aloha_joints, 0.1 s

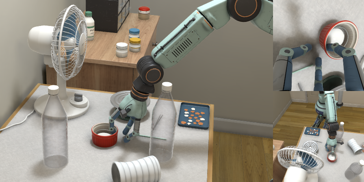R joints -48 51 77 -16 27 71, 425 509 770, 21 23 -95, 96 -23 16, 38, tips 0 -27 147, 24 13 147, -23 14 147. Torso joints 216. Camera -472 1468 1596, 59 -67 -45, -73 -68 5
[-0.833, 0.893, 1.346, -0.273, 0.478, 1.237, 0.27, 0.000, -0.027, 0.147, 0.024, 0.013, 0.147, -0.023, 0.014, 0.147, 0.216]

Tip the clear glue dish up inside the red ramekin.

[-0.832, 0.907, 1.338, -0.274, 0.475, 1.238, 0.27, 0.000, -0.027, 0.146, 0.024, 0.014, 0.147, -0.024, 0.014, 0.147, 0.216]
